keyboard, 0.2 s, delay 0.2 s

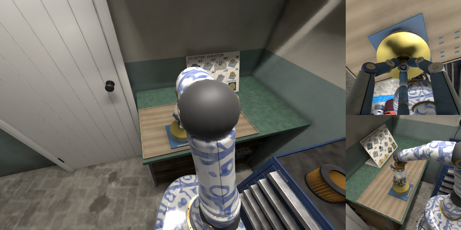R 49 540 444, 0 100 0, 80 0 -60, 21, tips 0 -18 146, 16 9 146, -17 9 147. Base. Head -8 47. Camera 645, 0 73 69, 100 0 0

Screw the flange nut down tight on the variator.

> q5 z10
